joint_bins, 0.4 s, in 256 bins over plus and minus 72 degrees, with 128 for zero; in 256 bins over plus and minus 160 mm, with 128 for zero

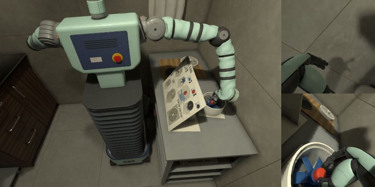R joints -20 86 -103 78 74 82 -4, -106 -620 77, 0 0 -100, 92 -40 0, 26, tips 13 23 103, 20 61 105, 6 61 104. L joints 43 57 -47 132 69 -109 106, 413 177 271, 0 0 -100, -100 0 0, 81, tips 13 10 103, 18 -89 104, 3 -89 105. Torso joints 318. Base. Camera -646 -131 817, 67 -2 -74, -9 -100 -4

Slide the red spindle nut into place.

128 125 129 125 128 127 128 115 128 119 129 128 130 128 128 130 129 128 128 128 128 128 128 128 255 128 128 128 128 128 128 128 128 128 128 128 128 128
